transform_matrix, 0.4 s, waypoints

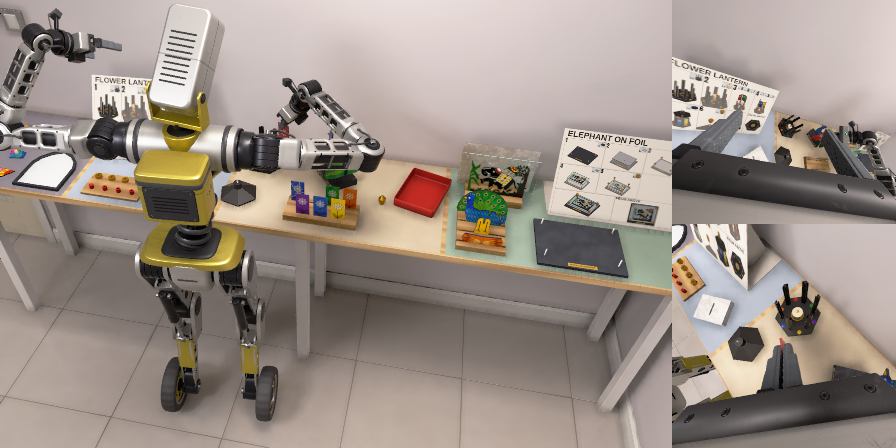R 429 -200 249, 30 47 -83, 84 -54 0, 2. L 325 308 529, 74 -45 -51, -26 -88 40, 110. Base. Camera -1220 -496 1376, 73 5 -69, 9 -100 3
right matrix: 0.446 0.844 0.296 0.429 0.703 -0.536 0.468 -0.200 0.554 -0.001 -0.832 0.249; gripper: 0.002
left matrix: 0.627 -0.256 0.736 0.325 0.166 -0.879 -0.447 0.308 0.761 0.403 -0.509 0.529; gripper: 0.110
base: 0.000 0.000 0.000

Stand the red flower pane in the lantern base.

right matrix: 0.705 0.528 0.473 0.481 0.439 -0.849 0.294 -0.153 0.557 0.001 -0.830 0.250; gripper: 0.000
left matrix: 0.627 -0.257 0.735 0.325 0.166 -0.878 -0.448 0.308 0.761 0.403 -0.508 0.529
